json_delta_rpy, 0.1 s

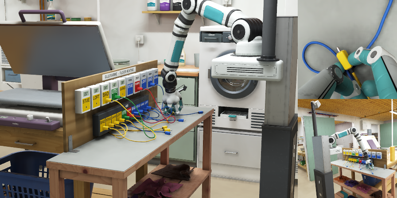R 524 -342 13, 3 -42 -91, -7 91 -42, 39, tips 0 28 100, 12 -2 143, 16 22 108, -16 22 108, -12 -2 143. Base. Camera -346 2102 562, 38 -91 -18, -92 -38 0

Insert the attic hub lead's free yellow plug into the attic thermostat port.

{"arm": {"position": {"x": -3.7, "y": -0.1, "z": 6.5}, "grip": 0.24}}
